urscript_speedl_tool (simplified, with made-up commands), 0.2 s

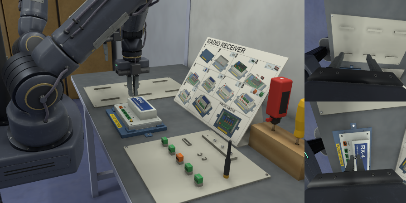R -69 347 966, 0 100 0, 93 0 37, 8. L -158 277 1225, 0 100 0, 93 0 37, 72. Base. Camera 443, 0 37 93, 100 0 0

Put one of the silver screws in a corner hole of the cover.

right: speedl(in_tool([0.196, -0.135, 0.020, 0.00, 0.00, 0.00]), a=5)
right: rq_move(255)
left: speedl(in_tool([0.002, 0.000, 0.001, 0.00, 0.00, 0.00]), a=5)
left: rq_move(88)
set_base([0.000, 0.000, 0.00])
